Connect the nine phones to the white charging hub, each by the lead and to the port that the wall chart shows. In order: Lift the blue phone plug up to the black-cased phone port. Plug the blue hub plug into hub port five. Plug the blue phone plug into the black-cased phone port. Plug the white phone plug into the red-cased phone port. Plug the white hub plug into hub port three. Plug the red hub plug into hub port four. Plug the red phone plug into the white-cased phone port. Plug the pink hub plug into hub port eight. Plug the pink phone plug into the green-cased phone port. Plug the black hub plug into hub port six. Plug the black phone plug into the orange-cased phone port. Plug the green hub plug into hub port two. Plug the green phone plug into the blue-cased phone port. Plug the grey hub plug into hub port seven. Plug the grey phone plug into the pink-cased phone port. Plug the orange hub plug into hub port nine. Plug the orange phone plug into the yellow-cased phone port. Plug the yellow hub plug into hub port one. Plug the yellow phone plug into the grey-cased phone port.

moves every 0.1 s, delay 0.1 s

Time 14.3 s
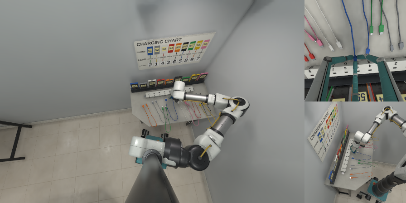C569 R551757362499599516411492545012t500488699i510506699m489506698e624658301

R533452510509493500500t500505499i495494498m501500500e526478464
R530455513508494500500t500504499i496495498m499501501e520480469
R523464520505495499500e510482484
R514473530501497499500m499500500
R505484540497498499500
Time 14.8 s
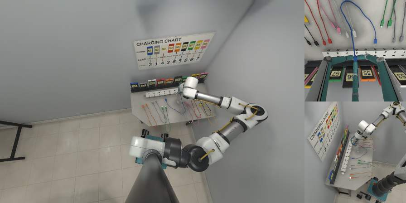C569 R564737369496596528408486536013t500488699i511506699m488507699e633649288

R499492546494499498500
R496495548493500498500
R495495546494501498500
R495496536495500499500e474496528
R497497525497500499500
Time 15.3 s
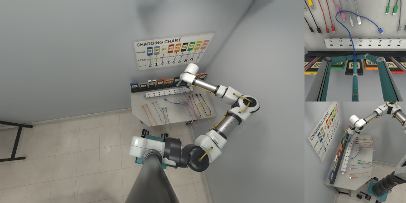C569 R565735387497598520407490535013t500488699i511506699m488507698e623647301

R499497513
hold
hold
R499499499
hold
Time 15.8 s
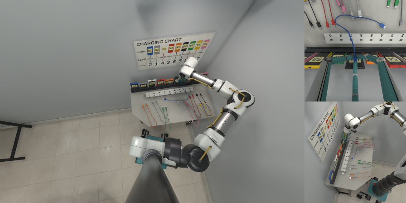C569 R565733393498598518407492535013t500488699i511506699m488507698e618644306

hold
hold
hold
hold
hold
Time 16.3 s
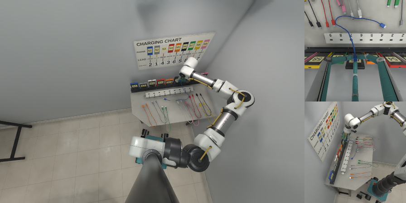C569 R565733393498598518407492535013t500488699i511506699m488507698e618644306

R498500505
R497500510499500500500t500503499i496496498m498500501
R496500514
R497499513
R497496510502500501500
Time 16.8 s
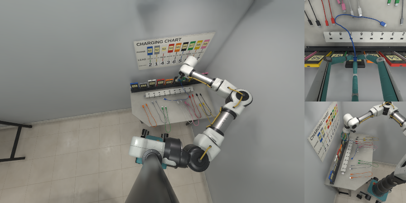C569 R565733396498599517407492535013t500488699i510506699m487507699e616645308

R498493507504500501500
R498490506506500501500
R498490504508500501500t500505499i494495498
R498491503510500501500t500504499i495496498
R498492503512500502500t500503499i495497498m502500499
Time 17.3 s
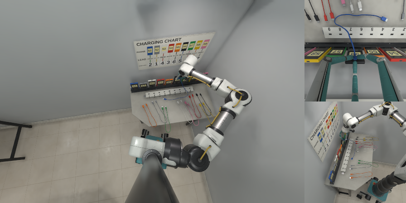C569 R564731400497598522407489535013t500487699i511505699m488506699e616645308

R499493503513500502500
R499494503514500502500
R499495503516500503500e519508480
R498497502517500503500
R499499499518500503500
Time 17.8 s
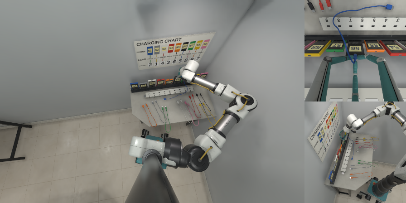C569 R564728403494591540407480532012t500487699i510506699m489506698e623647301

R499500496518500503500
R498500496513500502500
R498499497i496497499
hold
R498498500501500500500
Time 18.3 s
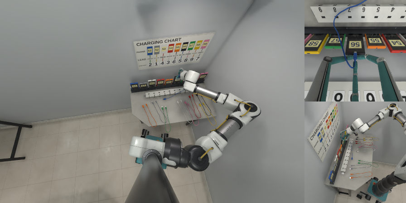C569 R563728404491580559408470527012t500487699i510506699m489506698e629654294

R499499500
hold
hold
hold
hold
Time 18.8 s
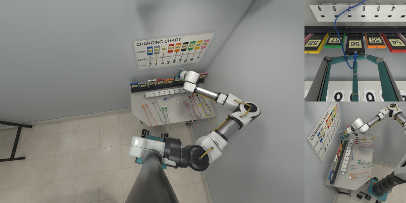C569 R564728404491580559408470526011t500487699i510507699m489506698e630654293

R499498495t500505499i494495498m503498499
R500496492t500506498i493495497m505497498
R500491491
R499487494499500500500t500507498i494494497
R498488499493500499500
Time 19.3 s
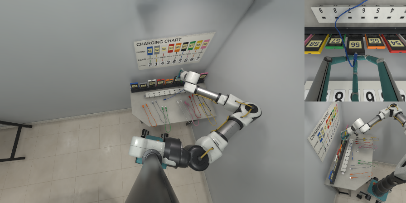C569 R564727402491580559408470526007t500489698i507508698m494504696e631654292

R498491504486500497500
R497494509478500496500
R496494513473500496500i494492497m502499500
R495495513475500496500t500508497i492490496m504498499e459476541
R495496511480500497500t500510497i490489495m506497498e464484533
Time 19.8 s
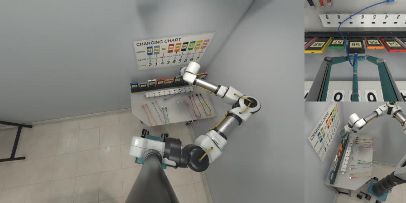C569 R564724404494593537407481533006t500489699i507508698m494503696e619643305

R496498505488500498500
Rm504498499
hold
hold
hold
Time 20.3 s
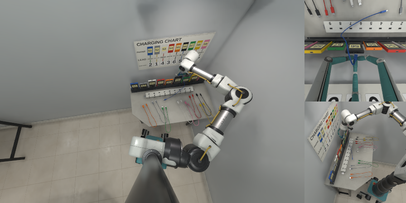C569 R564724405496597523407488535005t500490699i507508698m496503696e614641310

R499500499503498498500
R499500498505495497500
R499501496507493497500
R500500496507492497500
R500501496507492496500
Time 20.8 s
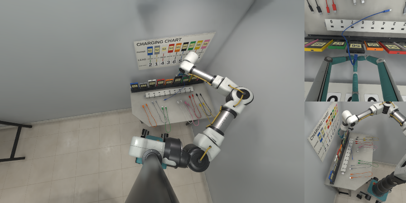C569 R564724405497596528405489530005t500490699i507508698m496503696e616641308

R500501497507493496500i491488495m504498498
R499502498
R499502499
R499502500501499500500
hold
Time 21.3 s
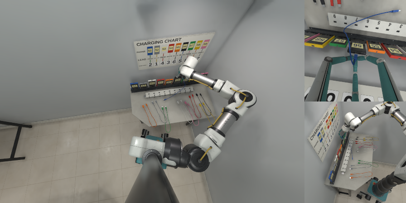C569 R564725405498594535403490521004t500490699i507508698m496502696e619642306

R498500499
hold
hold
Ri491487496
hold
hold
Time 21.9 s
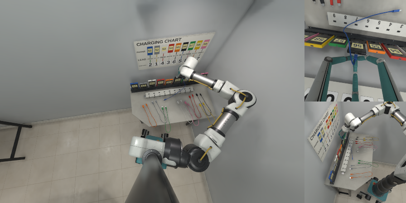C569 R564726405498593536403490520004t500489699i507508698m496502696e619643305

R498499498
R498500499
R498501500
R499502501
Ri491486495m503499499
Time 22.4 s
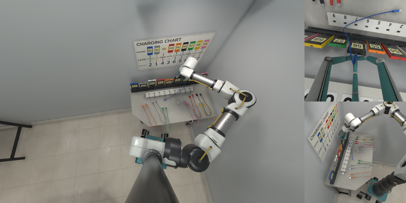C569 R564726405498593536403490520004t500489699i507508699m496502696e618643306

R499502499
Rt500511496i489485494m505498498
R499503499500499500500t500513495i488484493m508496497
R499504499500498500500t501514495i486483492m510495496
R499504499500501500500m509495496
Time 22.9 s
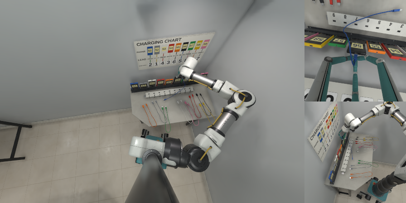C569 R564727405498593536403490520004t500490698i506508699m496502696e619643306

R499504499499504500500i487482492
R499505499m508496496
R499505499499500500500
hold
hold
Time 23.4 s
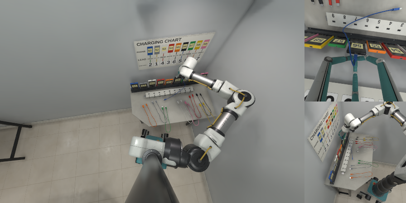C569 R564727406498593536403490522003t500490698i506508698m496502696e619644306

hold
hold
R499505499500502499500
R499506500500504499500t501515495i487481492
R499507500500500500500e499500501
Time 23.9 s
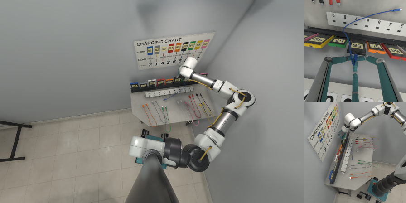C569 R564727406498593536403490521003t500490698i506508698m496502696e618644307

R500507500499495500500e501500499
R500507500499497500500e501501499
R500506500499503500500
R499506500499502500500
R499506500499497500500
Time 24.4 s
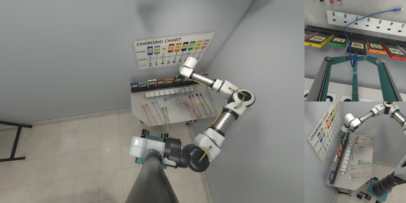C569 R564727407498593536403490521004t500490698i505508698m495502696e618643307

R499505500500496500500
R499505500500500500500
Rt500515494i489480492m510497496
hold
hold
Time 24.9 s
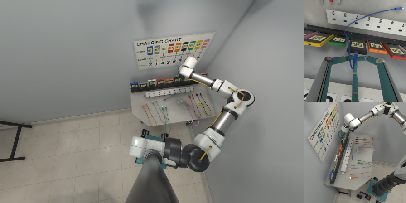C569 R564727407498593536403490520004t500490698i505508698m495502696e618643307

hold
hold
R500505497499501500500
R500506497499500500500i490479493
R500507496499495500500
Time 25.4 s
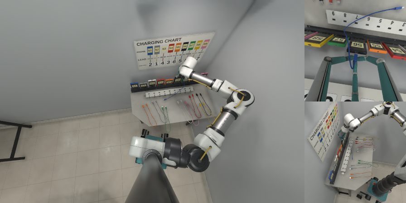C569 R564728407498593536403490521004t500490698i505508697m495502696e618643307

R500508496500490500500
R500508496500494500500
R500507496500501500500
R500506496499501500500
R500506496499497500500
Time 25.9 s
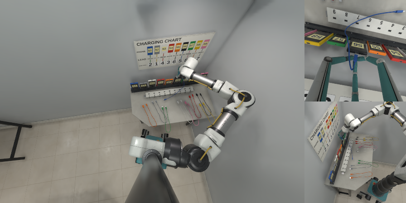C569 R564728407496593536402490515004t500490698i505508697m494502696e619644306

R500506495499499500500
R500506495499504500500i491477493m511498496
R499506495499504500500
R499507495499500499500
hold
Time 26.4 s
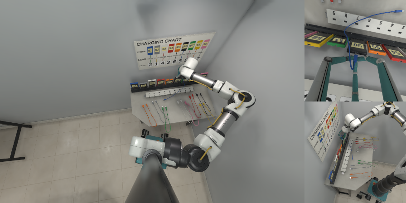C569 R564728406497593536402490517004t500490698i504508697m495503696e619644306

R500507496499498500500
hold
hold
hold
R499507496499502500500
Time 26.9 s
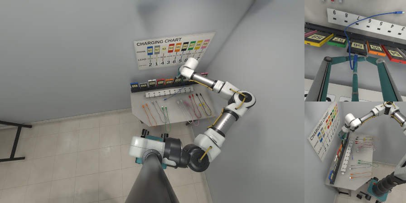C569 R564728406496593536402490514004t500490698i504508697m495503696e620644306

R499508495499504499500
R499509495499500499500
R500509495499495499500e502500498
R500509495498497500500t500514495i493477493m511497495e502500498
R500507495499503500500
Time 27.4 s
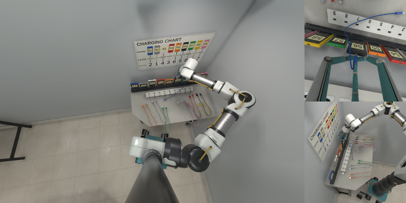C569 R565731404496593535401491513000t500494697i506499697m498503695e620644305

R499500497500502500500t500511497i484496494m508493497
R499501497500497500500t500495503i503507503m492502505
R499500498500495500500t500499503m495500505
Rt500500502m498499503
R499501498t500502501i503502501m503498500
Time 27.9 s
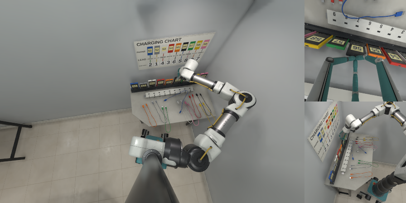C569 R564731404495593535401490512002t500494699i506504699m493504699e620644305

Rt500503501m505497500
R499499499t500503498i495497498m507496497
Rt500510496i487491495m514491493
R498499500t500516493i479487491m522487489
hold
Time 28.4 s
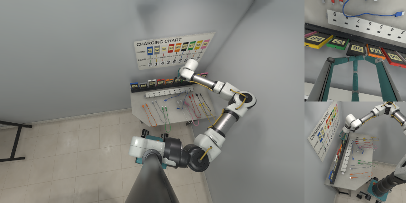C569 R564731404495593535401491512000t500496698i505503698m496503699e620644305

Rt500513495i484491493m517490492
Rm518489491
R499498499t500508498i490494496m512492495
R499496499t500502499i497498499m505497498
R499494496t500502499i498499499m504498498
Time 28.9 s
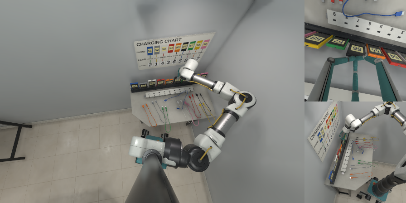C569 R564730404495593535401490512000t500495699i505503699m496503700e620644305

R499493487t500498500i501501500m500500499
R500494474t500492500i505503500m494504499
R502497458t500489501i508505501m491505500
R502502446e527500467
R503506437t500497500
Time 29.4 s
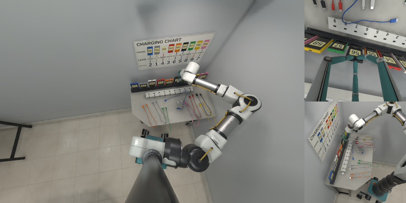C569 R565729394495593535401491512016t500485699i512507699m488507699e624644300

R502508434500499500500i501500500m499500500
R502510435499497499500
R501513440497492498500
R500520448494484496500e514505475
R498526456492476494500e509504484
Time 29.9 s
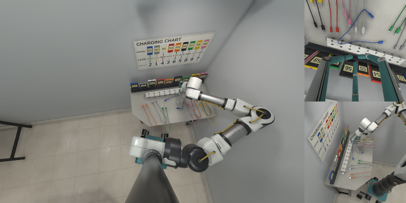C569 R566733368495594534401492506019t500484699i514508700m486508699e635646284

R497532461491468492500e505501492
R496535462490462492500e503504496
R497536463489460493500
R496535465489461495500
R497535466490462496500
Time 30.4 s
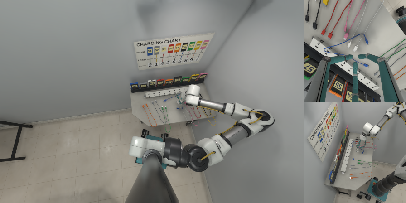C569 R565751348491598515412500453019t500484699i514508700m486508699e637649281

R497532468491464498500
R498525475493471499500
R498516483496481500500
R498507492498490500500
R498502496
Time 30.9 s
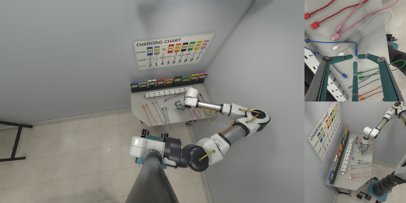C569 R565761338490599503436495424019t500484699i514508700m486508699e637652282

hold
hold
hold
R495498502500496500500t500498500i502501500m498501500
R490497506500491500500
R480494515499480501500e486491523
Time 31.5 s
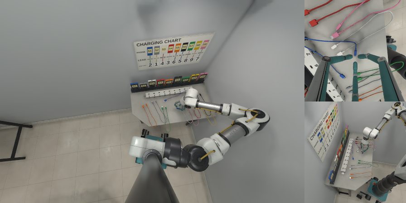C569 R564761338489599502439495421021t500483699i515509700m485509699e636652283

R471493522499471502500e480489533
R464491528499463503500e471489541
R460492530499461504500e468492542
R459496529499467504500
R461498528500475503500
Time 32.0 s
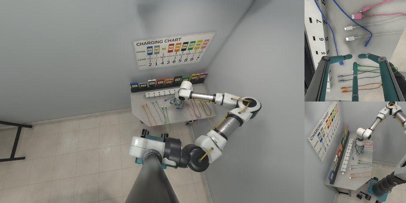C569 R551757347486599494481492402023t500482699i516509700m484509699e626647297

R464503525500486502500
R468506522501493501500
R474506518
R480505512
R488502507
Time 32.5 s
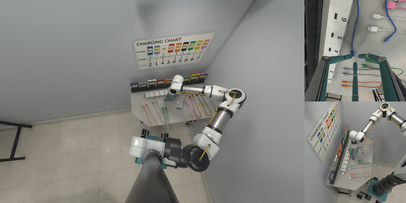C569 R537759357485599492499491400023t500482699i516509700m484509699e614649311

hold
R499499500500500500500
R500499499
hold
R499500499
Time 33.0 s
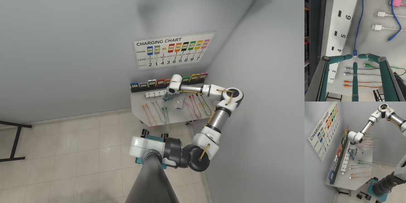C569 R536760359485599492499491400023t500482699i516509700m484509699e612650313

R499507499500499500500
R499515499e498507502
R498523499500498500500e494512505
R498525500500498500500
R498521500
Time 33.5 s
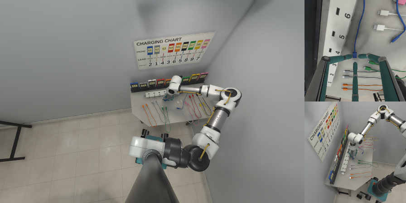C569 R536765358485598491501491400023t500482699i516509700m484509699e611652313

R499516499
R499510499
R499506499
hold
hold
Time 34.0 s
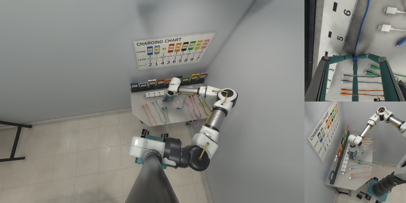C569 R535771359485598491502491400024t500482699i515509699m484510699e609656315

Rt500501500i498499500
Rt500504500i497497500
hold
Rt500503500i497498500m499500500
Rt500501499i497498499m503497499
Rt500505498i492495497m509494497
Rt500508498i489493496m513492496
Rt500508498
Rm511494497
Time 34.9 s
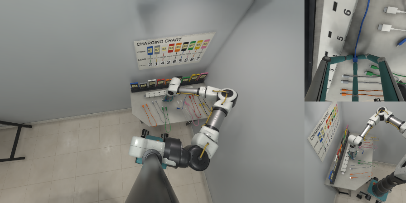C569 R535771359485598491502491400017t500486699i512508699m485509698e610656315

R500498499i490493496
R499493499t500508497m509495498
R499484499
R499476499
R499479499i490491496m507496498
hold
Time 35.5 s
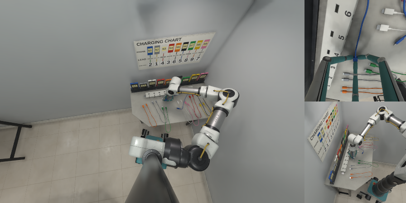C569 R535767359485598491502491400015t500487698i511508699m488508698e610654314

hold
hold
R500498500500506499500e501498499
R502498500500514498500
R504498500499527496500
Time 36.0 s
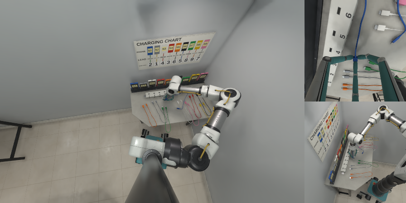C569 R536764359485599491500491400015t500487698i511508699m488508699e611653313

R506499500498538495500i490490496e504495497
R508498502498546494500
R509498502499549494500
R509497502499551495500
R509498501500552495500e505500496
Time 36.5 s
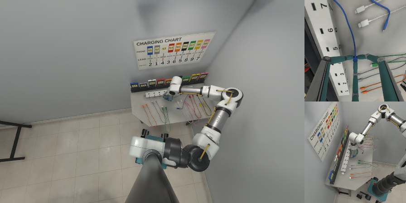C569 R539763360489599496448491415015t500486698i512507699m488507699e612650312

R509499502500552496500e505501496
R508498502501552497500i490489496e505501496
R508498502501552498500e506504495
R508498502502551498500e507505494
R509499503500548498500e503505497
